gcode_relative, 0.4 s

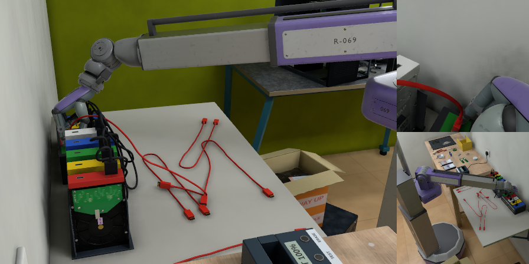R 681 -515 100, 9 36 -93, 96 -29 -2, 0, tips 17 39 122, 15 67 123, 7 32 69, -8 29 64, -17 31 56. Base. Camera 1007 474 604, -52 -74 -43, -82 57 2

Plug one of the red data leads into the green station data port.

G91 G1 X0.5 Y-2.8 Z13.6 A0.0 B0.0 C0.0 S12.1
M100 (thumb) -1.1 -14.2 0.6
M100 (index) -0.4 3.3 0.1
M100 (middle) 0.1 1.2 11.1
M100 (ring) -1.0 1.5 9.2
M100 (little) -0.4 -0.1 7.9
